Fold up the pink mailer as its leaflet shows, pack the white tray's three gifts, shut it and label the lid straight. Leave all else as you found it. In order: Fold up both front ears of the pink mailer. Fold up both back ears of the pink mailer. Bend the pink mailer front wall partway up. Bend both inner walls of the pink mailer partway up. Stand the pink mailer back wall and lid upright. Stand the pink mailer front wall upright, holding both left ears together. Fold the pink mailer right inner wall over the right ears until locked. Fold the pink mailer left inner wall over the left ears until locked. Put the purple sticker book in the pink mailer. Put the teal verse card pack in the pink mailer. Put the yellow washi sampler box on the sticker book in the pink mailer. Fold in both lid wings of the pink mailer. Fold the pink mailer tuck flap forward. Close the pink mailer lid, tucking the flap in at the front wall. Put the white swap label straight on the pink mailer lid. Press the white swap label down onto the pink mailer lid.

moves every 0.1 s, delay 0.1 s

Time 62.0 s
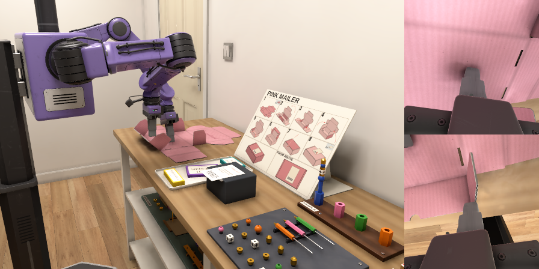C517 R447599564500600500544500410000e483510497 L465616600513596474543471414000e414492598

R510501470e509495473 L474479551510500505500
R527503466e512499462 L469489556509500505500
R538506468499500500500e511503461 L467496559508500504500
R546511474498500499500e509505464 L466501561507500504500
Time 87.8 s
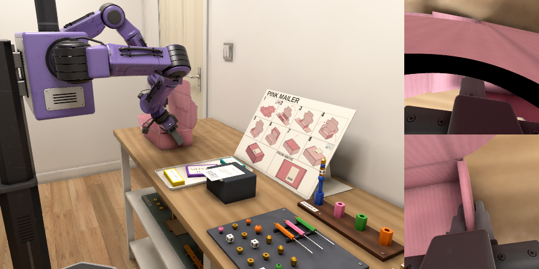C517 R477613581551584519546492412015e478520508 L448603630500600500546500411000e409481597

R500511501496500498508
R500513502497501499508
R500515502498501499508
R500515502498500500508e497512503
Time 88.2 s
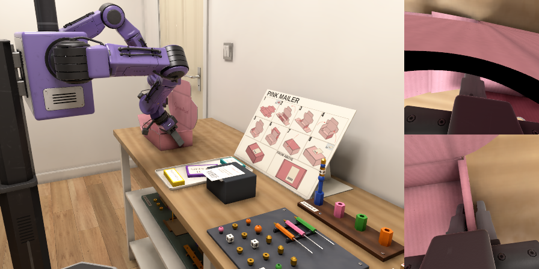C517 R477613581553583517546489412018e477521509 L448603630500600501546500411000e409481597

R500516502
R500514502499500499508
L499504501
R501506502503500499500 L499494501
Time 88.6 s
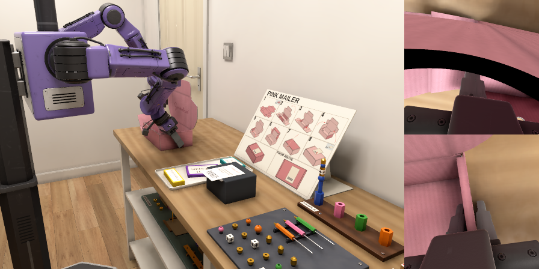C517 R477615581551585516546489412018e477522508 L448603629501600501546500411000e409481597

R501501503506500500500 L499483501
R502500502 L501481502
hold
R501501500502500498508
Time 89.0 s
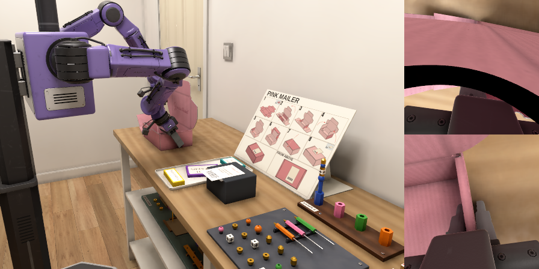C517 R477614582549585520546494411017e478521507 L447598630500600500546500411000e407478596

R501501500
R501502500501500499500
hold
hold
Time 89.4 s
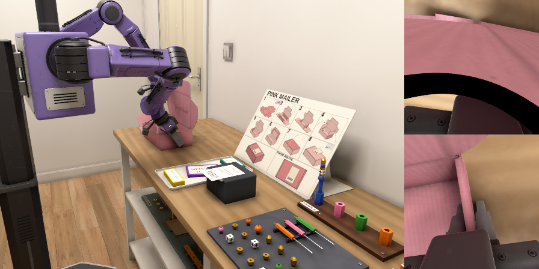C517 R477614582550584521546495411017e478521507 L447598630500600500546500411000e407478596

R501502500
hold
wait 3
L499500499
hold
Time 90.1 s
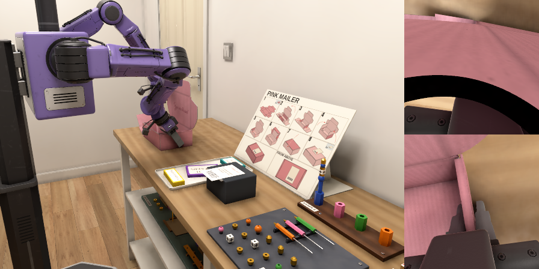C517 R477614582550584521546495411016e478521507 L447598630500600500546500411000e407477596

hold
hold
hold
L497494509503500494540
L492488519507499488540
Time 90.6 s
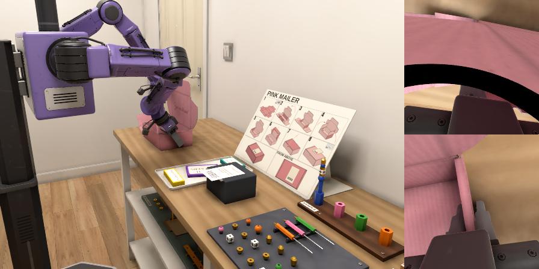C517 R477614582550584521546495411016e478521507 L447597630501600500546500411002e406477596

L485485534508499484540
L480487546508499485532
L477489554508500485500
L476490558508500486500
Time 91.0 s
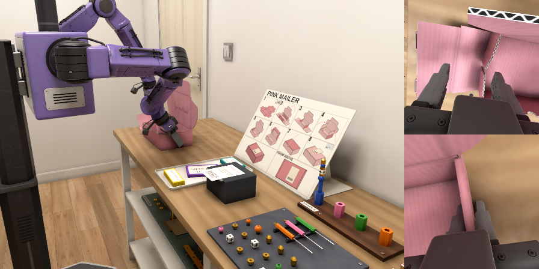C517 R477614582550584521546495411016e478521507 L441593644519598510547500412065e396470606

L475492558509500485500
L474494558509500484500
L474498557510500482500
L476504554510500482500
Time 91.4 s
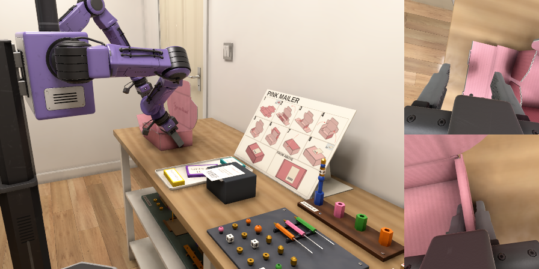C517 R477614582550584521546495411016e478521507 L433590663537591519547500412065e376471623

L483522539508499486500
L491537521
L501532500
L509514485501500499500
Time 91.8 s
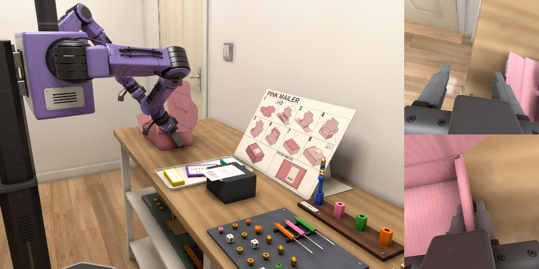C517 R477614582550584520546495411016e478521507 L429599673547584525547500412065e363482636

L514489476
L515473472
L517469467498500499500
L519473463496500498500
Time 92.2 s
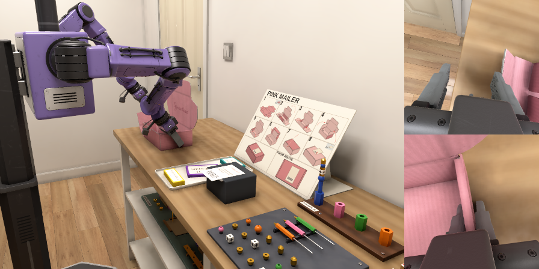C517 R477614582550584521546495411016e478521507 L433593665548584526547500412065e366476631

L522480459493500497500
L524487457491500496500
L525496455490501495500
L525504454489501494500
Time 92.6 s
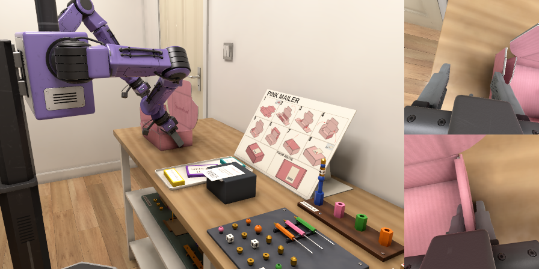C517 R477614582550584521546495411016e478521507 L441587650552583519547490412065e368471627

L522510459487501493500
L519514465484500492500
L516518471483500491500
L515521473484500492500
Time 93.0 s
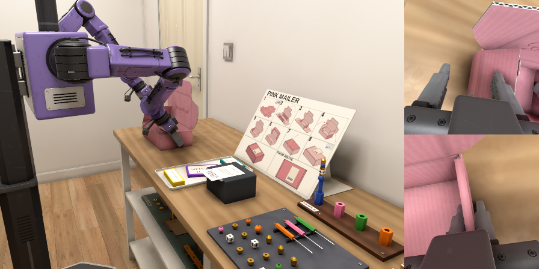C517 R477614582550584521546495411016e478521507 L447591639558581507546474415065e367476631

L514521474491500495500
L514517474499500499500e515518504
L513513477505501503500e527504494
L510513481508501504500e532498489
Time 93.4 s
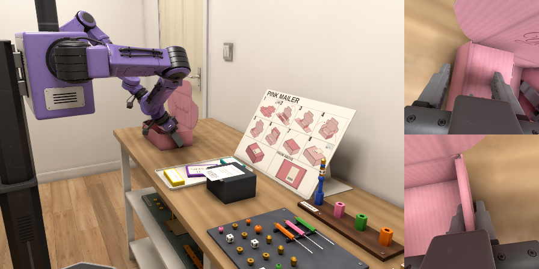C517 R477614582550584521546495411016e479521506 L452597629562579500545465417065e367488637

L506515489509501505500e534497487
L502518496510500506500e534498486
L499519503513500507500e537496482
L497519507515500509500
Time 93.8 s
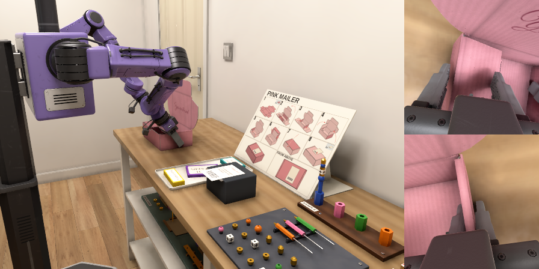C517 R477614582550584521546495411016e478521507 L453603627557582509546478414065e378487633

L495517510517500509500
L495516511516500509500
L494516512514500507500
L494516512511500506500
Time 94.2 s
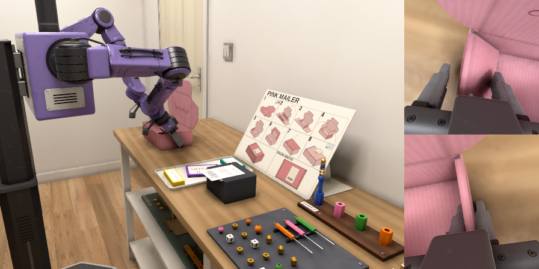C517 R477614582550584521546495411016e478521507 L451608630549584525547498412065e391485624

L496514508508500505500
L498511504506500504500
L500507501
L500504500503500501500
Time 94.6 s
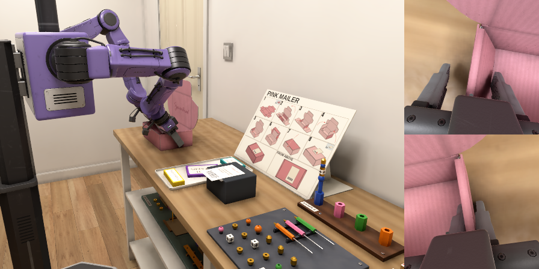C517 R477614582550584521546495411016e478521507 L450612632545584531547507412065e397487620

hold
L500501501
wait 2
L501501501500500501460
L501501501500500501460
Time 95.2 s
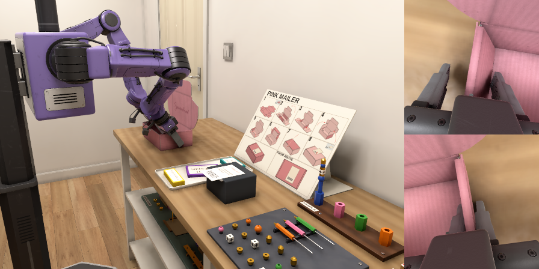C517 R477614582550584521546495411016e478521507 L450612632545583532547509412065e398487619

L501501501500500500460
hold
L500500501
hold
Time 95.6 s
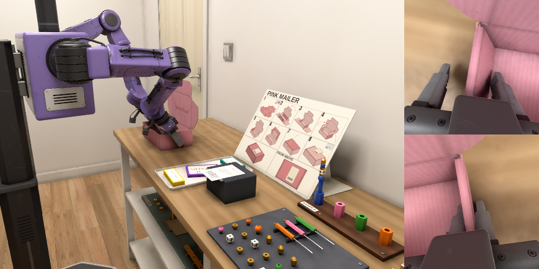C517 R477614582550584521546495411016e478521507 L450612632545583532547509412051e398487619

L499500504501499501462
hold
hold
hold
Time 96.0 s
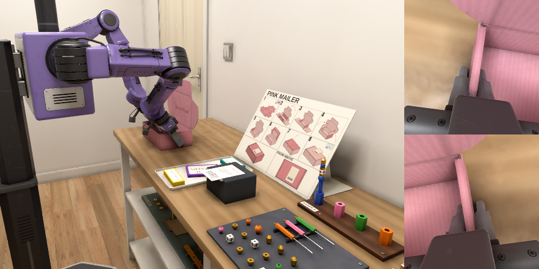C517 R477614582550584521546495411016e479521506 L450612632546584530547506412014e396487621

hold
hold
L500505500505499503508
L500508500506499504500
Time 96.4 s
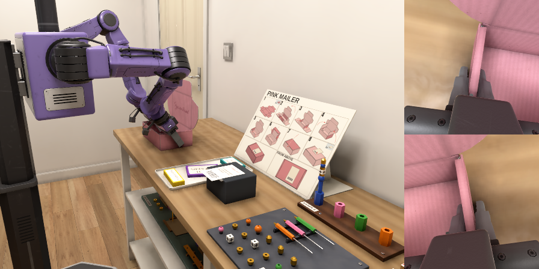C517 R477614582550584521546495411016e479521506 L450612632546584530547505412013e396487621

L500510500
L501511499504500502508
L501513499503500502500
L501514499502500502508
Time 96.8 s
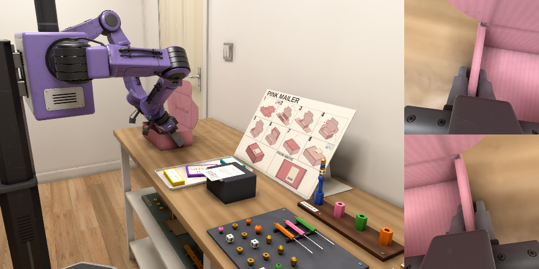C517 R477614582550584521546495411016e478521507 L450613633544583533547510412017e399488619

L501515499
L501515499502500501508
hold
L502512499501500500500
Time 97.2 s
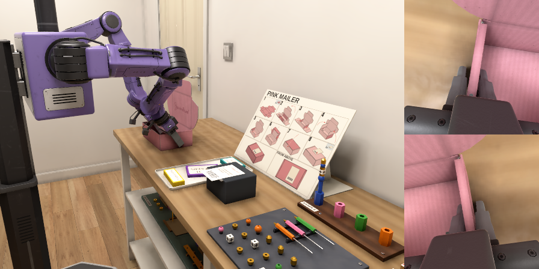C517 R477614582550584521546495411016e478521507 L450614633543584533547511412018e400489618

L502506499499500498500
L502501499496500496500
L503499499
hold
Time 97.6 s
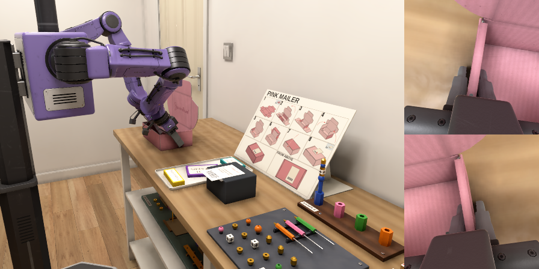C517 R477614582550584521546495411016e478521507 L450614632543585530547507412017e398489620

L502500500500501497500
hold
hold
L501502500500500499508
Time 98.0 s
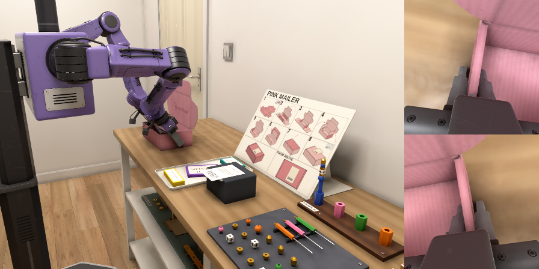C517 R477614582550584521546495411016e478521507 L450614632546584529547505412016e397489622

hold
R501502500500500499540 L501502500500501500540
R501502500500500499540 L501502500501501500540
R501502500500500499540 L501502500501501500540
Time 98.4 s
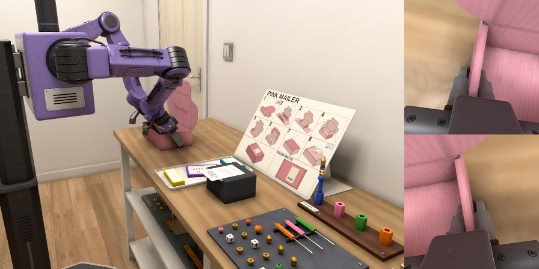C517 R477614582550584521546495411020e478521507 L450614632546584529547505412017e397489622

R501502501500500500540 L501502500501500500540
R501502501500500500534 L500502500500500500537
hold
hold
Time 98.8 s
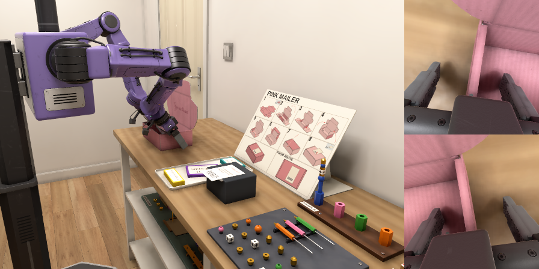C517 R477614582550584520546494411094e478521507 L450614632546584529547506412094e397489621

hold
R500491500500500503500 L500497500499500500500
R497472500499499510500 L499489499497500502500
R495455498497499516500e512474478 L498480498495499504500e496488495
